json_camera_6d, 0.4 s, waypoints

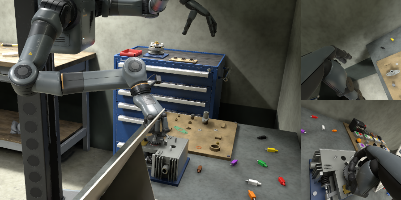R 17 113 1024, 2 96 30, 50 25 -83, 0, tips 17 36 107, 25 56 109, 6 45 64, -14 43 57. L 204 -284 1374, -4 95 32, -99 -7 7, 96, tips 17 13 122, 29 -106 123, 6 -107 125, -18 -107 121. Base. Camera 522, 4 -95 -32
{"right": {"position": [0.017, 0.113, 1.024], "rotation": [0.868, -0.159, 0.470, 0.496, 0.249, -0.832], "gripper": 0.000, "thumb": [0.017, 0.036, 0.107], "index": [0.025, 0.056, 0.109], "middle": [0.006, 0.045, 0.064], "ring": [-0.014, 0.043, 0.057]}, "left": {"position": [0.204, -0.284, 1.374], "rotation": [-0.092, 0.313, -0.945, -0.995, -0.071, 0.073], "gripper": 0.096, "thumb": [0.017, 0.013, 0.122], "index": [0.029, -0.106, 0.123], "middle": [0.006, -0.107, 0.125], "ring": [-0.018, -0.107, 0.121]}, "base": [0.000, 0.000, 0.000]}

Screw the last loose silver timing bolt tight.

{"right": {"position": [0.016, 0.113, 1.023], "rotation": [0.989, -0.036, 0.145, 0.150, 0.269, -0.951], "gripper": 0.000, "thumb": [0.017, 0.035, 0.107], "index": [0.025, 0.058, 0.109], "middle": [0.006, 0.045, 0.064], "ring": [-0.013, 0.042, 0.057]}, "left": {"position": [0.204, -0.283, 1.373], "rotation": [-0.092, 0.313, -0.945, -0.995, -0.071, 0.073], "gripper": 0.096, "thumb": [0.017, 0.013, 0.122], "index": [0.029, -0.106, 0.123], "middle": [0.006, -0.107, 0.125], "ring": [-0.018, -0.107, 0.121]}, "base": [0.000, 0.000, 0.000]}
